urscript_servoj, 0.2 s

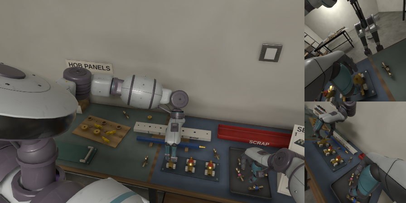R joints 111 66 -118 99 113 -26 -30, 690 -323 98, 3 12 -99, 70 70 11, 28, tips 21 24 153, 22 91 155, 9 54 93. L joints 97 26 -99 83 120 -81 -101, 622 5 85, 1 0 -100, 89 46 1, 44, tips 22 -26 153, 33 -91 154, 9 -90 154. Torso joints 525. Base. Camera -62 -386 954, 66 47 -59, 56 -82 -3
servoj([1.9298, 1.1570, -2.0605, 1.7360, 1.9800, -0.4564, -0.5239]) # right
rq_move(195) # right
set_thumb([0.021, 0.024, 0.153]) # right
set_index([0.022, 0.091, 0.155]) # right
set_middle([0.009, 0.054, 0.093]) # right
servoj([1.7003, 0.4503, -1.7198, 1.4510, 2.1010, -1.4222, -1.7640]) # left
rq_move(161) # left
set_thumb([0.022, -0.026, 0.153]) # left
set_index([0.033, -0.091, 0.154]) # left
set_middle([0.009, -0.090, 0.154]) # left
set_torso([0.525])
set_base([0.000, 0.000, 0.0000])

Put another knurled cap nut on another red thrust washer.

servoj([1.9330, 1.1559, -2.0634, 1.7384, 1.9740, -0.4555, -0.5166]) # right
rq_move(196) # right
set_thumb([0.021, 0.025, 0.153]) # right
set_middle([0.009, 0.055, 0.093]) # right
servoj([1.7418, 0.5479, -1.7072, 1.5331, 2.1270, -1.4188, -1.7068]) # left
set_thumb([0.023, -0.026, 0.153]) # left
set_base([0.000, 0.000, 0.0002])
